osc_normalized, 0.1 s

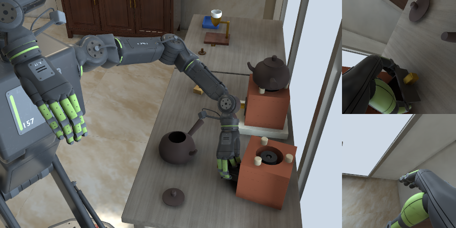R 354 -78 503, 0 0 -100, 100 0 0, 96, tips 15 -12 123, 21 106 124, 4 106 125, -13 107 122, -28 104 102. L 469 429 43, 31 12 -94, -31 95 2, 55, tips 15 -11 124, 23 -81 125, 7 -81 125, -10 -43 56, -22 -42 51. Base. Camera 916 -379 984, -52 59 -62, 75 66 0

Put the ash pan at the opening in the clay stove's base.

[-0.004, -0.001, 0.001, 0.000, 0.000, 0.000, -1.00, 0.000, 0.000, 0.000, 0.000, 0.000, 0.000, 0.000, 0.000, 0.000, 0.000, 0.000, 0.000, 0.000, 0.000, 0.000, 0.010, 0.005, -0.003, 0.003, -0.025, 0.003, 0.17, 0.000, 0.000, 0.000, 0.000, 0.000, 0.000, 0.000, 0.000, 0.000, 0.000, 0.000, 0.000, 0.000, 0.000, 0.000, 0.000, 0.000, 0.000]
